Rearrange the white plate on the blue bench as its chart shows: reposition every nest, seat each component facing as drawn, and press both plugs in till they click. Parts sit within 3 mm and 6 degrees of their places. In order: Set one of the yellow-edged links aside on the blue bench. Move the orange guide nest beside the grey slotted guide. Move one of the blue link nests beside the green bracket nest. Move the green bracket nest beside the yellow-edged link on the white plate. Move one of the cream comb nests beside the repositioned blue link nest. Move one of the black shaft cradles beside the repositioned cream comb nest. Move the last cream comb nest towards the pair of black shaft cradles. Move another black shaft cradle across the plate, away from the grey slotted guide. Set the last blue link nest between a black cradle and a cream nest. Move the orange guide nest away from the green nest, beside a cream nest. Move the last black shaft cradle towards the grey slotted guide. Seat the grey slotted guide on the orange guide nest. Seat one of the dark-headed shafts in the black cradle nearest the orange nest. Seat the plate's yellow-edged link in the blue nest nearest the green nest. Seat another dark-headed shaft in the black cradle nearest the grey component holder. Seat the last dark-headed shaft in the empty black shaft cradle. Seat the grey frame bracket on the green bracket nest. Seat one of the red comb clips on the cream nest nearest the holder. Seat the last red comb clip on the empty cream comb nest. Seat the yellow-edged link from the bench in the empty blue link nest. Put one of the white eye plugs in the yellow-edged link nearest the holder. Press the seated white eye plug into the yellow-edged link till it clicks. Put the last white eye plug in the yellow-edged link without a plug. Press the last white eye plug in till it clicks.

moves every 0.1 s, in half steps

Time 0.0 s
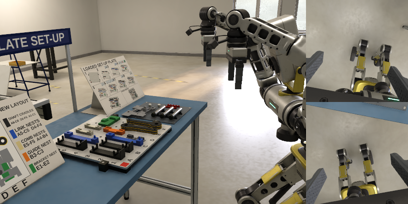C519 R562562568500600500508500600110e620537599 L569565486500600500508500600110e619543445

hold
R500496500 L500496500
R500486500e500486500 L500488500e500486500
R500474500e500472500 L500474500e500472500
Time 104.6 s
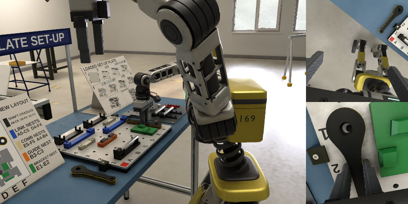C519 R486629554500600500455500411020e546565593 L464526413500600500508500600110e513504372

R498468499500496500500
R487450500500482500500
R473440500500466500500
R460456502500448500500
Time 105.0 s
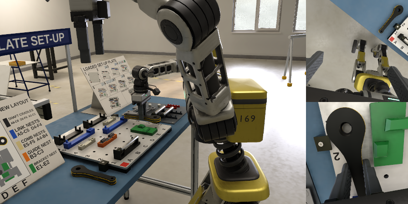C519 R483620554500600500467500406020e544566594 L464526413500600500508500600110e513504372

R451480501501436498500
R447494502500430500500
R447498502502428501500e451510497
R449500502502428501500e453504495
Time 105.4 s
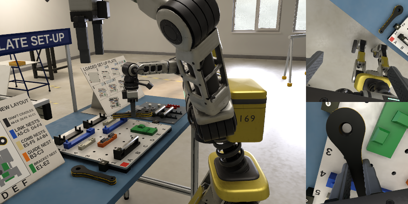C519 R473617555500600500516500401020e533568593 L464526413500600500508500600110e513504372

R447500502500428500500
R446500504500430500500
R447500502500430500500
R449500502499430502500
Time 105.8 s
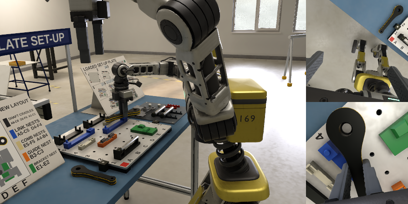C519 R461617555501600500564500423020e523570591 L464526413500600500508500600110e513504372

R453502502499436502500
R466504501500452500500
R479504501500468500500
R489502501
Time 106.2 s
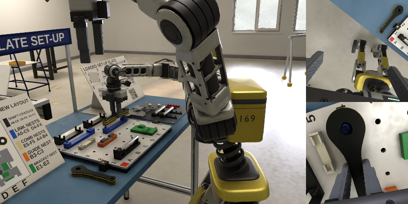C519 R454618555500600500586499449020e517571589 L464526413500600500508500600110e513504372

R496500499502496501500
R500498500
hold
hold
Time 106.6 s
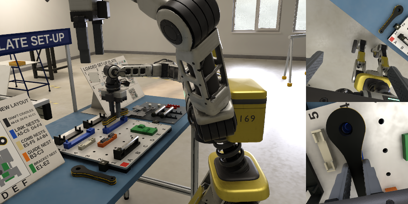C519 R453618555500600501588500453020e517571589 L464526413500600500508500600110e513504372

hold
R500504500
R500508500
R502512501
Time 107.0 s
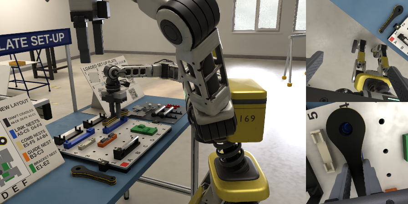C519 R453619555500600500588500453020e517572589 L464526413500600500508500600110e513504372

R500512500
R500518500
R500522500
R500514500
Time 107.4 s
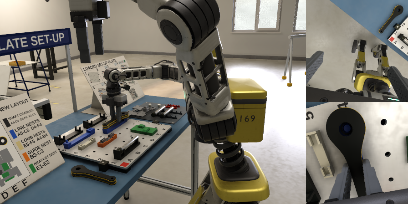C519 R453623555500600500588500453020e517573589 L464526413500600500508500600110e513504372

R500504500
R500500500500500500500
hold
R500502500500500500510
R500502500500500500508
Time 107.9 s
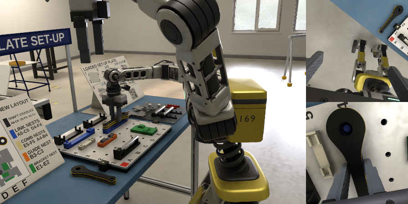C519 R453623555500600500588500453029e517573589 L464526413500600500508500600110e513504372

hold
hold
R500498500
R500486500
R500472500
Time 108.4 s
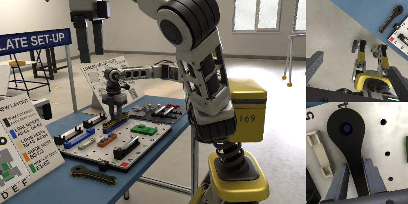C519 R453622555500600500588500453028e517573589 L464526413500600500508500600110e513504372

R504466501
R513468506
R534480524
R558492540
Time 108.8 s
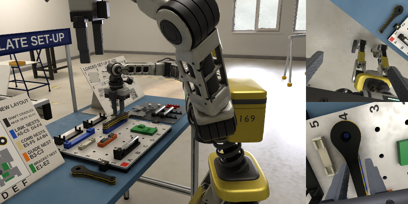C519 R458616559500600500588500453028e520571590 L463526413500600500508500600110e513504372

R579500553
R590500559
R593500562
R595500563
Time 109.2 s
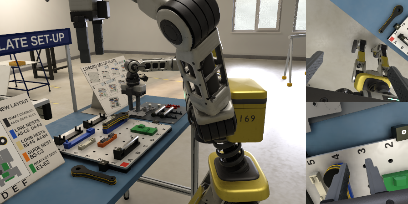C519 R477616571500600500588500453028e543566594 L464526413500600500508500600110e513504372

R595500563
R593500562e610474479
R593502562e604480471
R594506560e600482463
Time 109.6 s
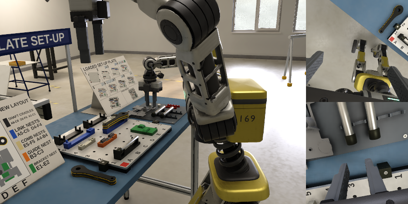C519 R497616585500600500588500453028e567560589 L464526413500600500508500600110e513504372

R592522559
R583540556
R564542544
R541532528500498500500
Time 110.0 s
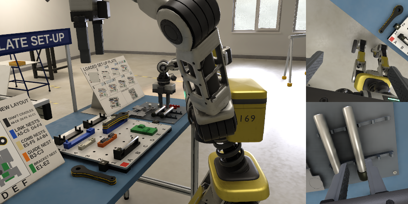C519 R513624595500600500588500453028e582556582 L464526413500600500508500600110e513504372

R519516513
hold
R500500500
hold
R500502500
R498516499
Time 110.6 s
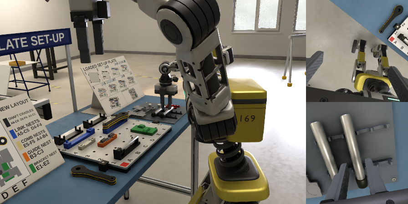C519 R515626596500600500589500453028e584556581 L464526413500600500508500600110e513504372

R498530499
R500534500
R502528501
R500518500e499508502
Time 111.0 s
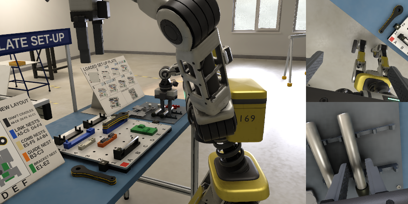C519 R515632596500600500588500453028e582556582 L464526413500600500508500600110e513504372

hold
R498502499
hold
R501500498500502500481
hold
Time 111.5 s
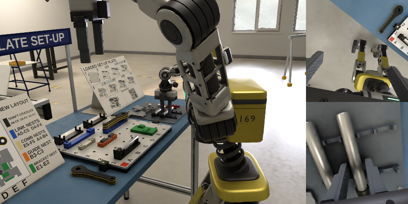C519 R514633596500600500588500453028e582557582 L464526413500600500508500600110e513504372

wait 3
R500498500
R500490500
R498474499
R487450496
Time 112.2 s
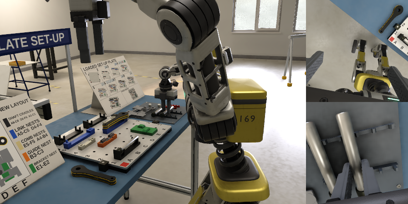C519 R514630596500600500588500453017e583556581 L464526413500600500508500600110e513504372

R466426489
R439426480
R418446473
R409470470e413522541
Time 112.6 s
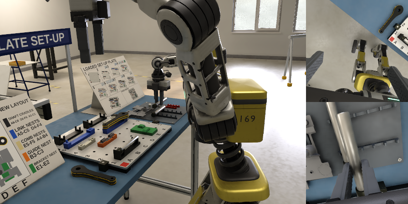C519 R503617592500600500588500453017e575557586 L464526413500600500508500600110e513504372

R405488469e408526537
R405496469e406526530
R405498469
R405498469
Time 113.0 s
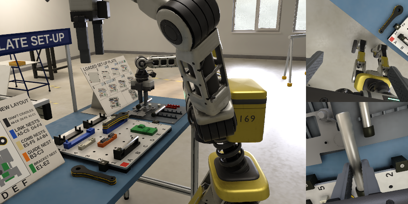C519 R482615586500600500588500453017e554563593 L464526413500600500508500600110e513504372

R406498467
R406498467
R405498469
R407498470
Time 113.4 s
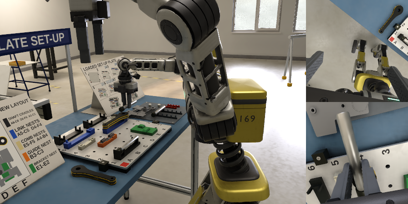C519 R462615579500600500588500453017e533568593 L464526413500600500508500600110e513504372

R405498469e402510479
R406498467
R405496469
R409500470
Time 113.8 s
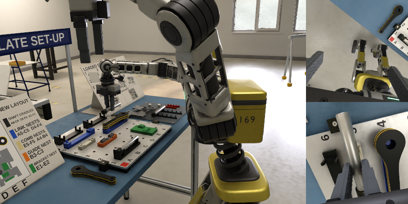C519 R442615572500600500588500453017e512571587 L464526413500600500508500600110e513505373

R411506471
R426508476
R449508483
R471506491
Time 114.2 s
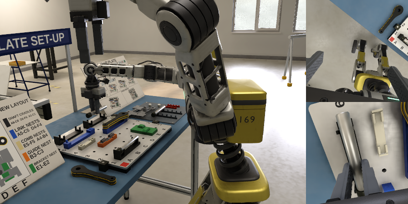C519 R426617566500600500588500453017e497571578 L463526413500600500508500600110e513505373

hold
R498498499
hold
hold
R500510500
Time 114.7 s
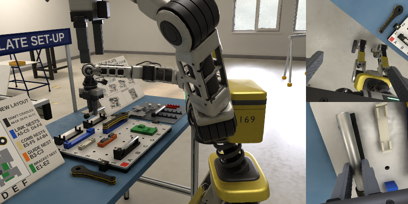C519 R425618566500600500588500453017e496571577 L464526413500600500508500600110e513505373

R500522500
R500524500
R500518500
R501518498
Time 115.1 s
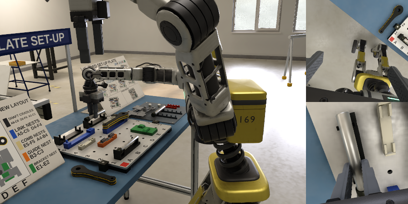C519 R425622566500600500588500453017e496573577 L464526413500600500508500600110e513505373

R502522501
R502514501
R500504500
hold
hold
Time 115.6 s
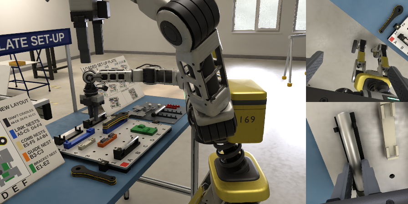C519 R425625566500600500588500453017e496575577 L464526413500600500508500600110e513505373

R500502500500500500510
R500502500500500500509
hold
hold
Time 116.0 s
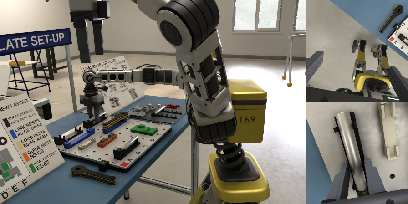C519 R425626566500600500588500453026e496575577 L464526413500600500508500600110e513505373

R500492500
R500478500
R504462501
R513454504
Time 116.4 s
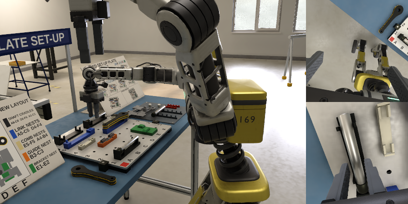C519 R425621566500600500588500453026e496573577 L464526413500600500508500600110e513505373

R535462516500500500504
R564480529
R586494541
R597500544
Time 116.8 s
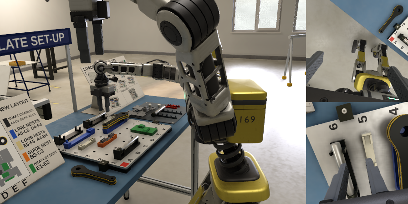C519 R440616573499600500588501453030e508571585 L464526413500600500508500600110e513505373

R599500545
R601500546
R601502546
R601500546499498497500
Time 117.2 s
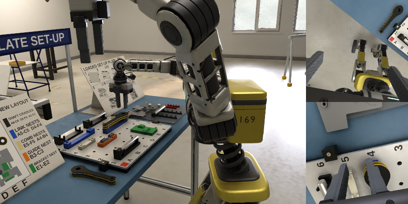C519 R461616583499600500588501453030e530569592 L464526413500600500508500600110e513505373

R601500546
R601500546
R599502545
R599502545
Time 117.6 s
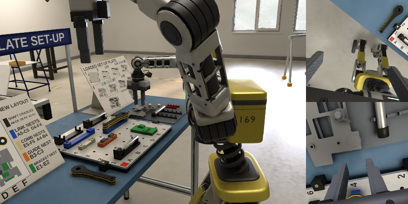C519 R482616592500600500588500453030e552564593 L464526413500600500508500600110e513505373

R599512545
R595532544
R579542536
R555538524
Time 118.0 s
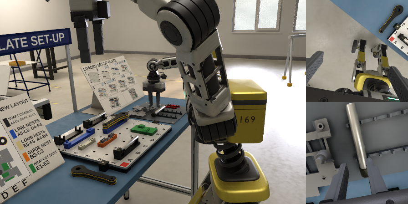C519 R501623601500600500588500453030e570558588 L464526413500600500508500600110e513505373

R532526512
R513512506
hold
hold
hold
